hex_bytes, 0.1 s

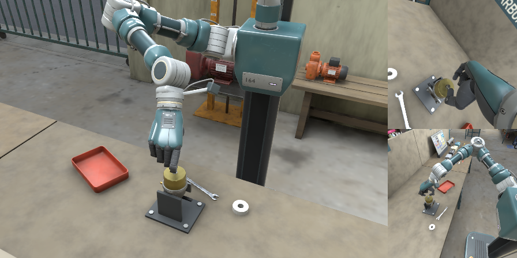R -41 523 611, 0 100 0, -6 0 -100, 14, tips 18 27 106, 17 67 108, 7 44 69, -10 42 61, -22 40 55. Camera 686, 1 56 83, 100 -1 0

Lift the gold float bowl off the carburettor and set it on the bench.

8018008007F5806945DB6800800800800800800800800800800800800800800800
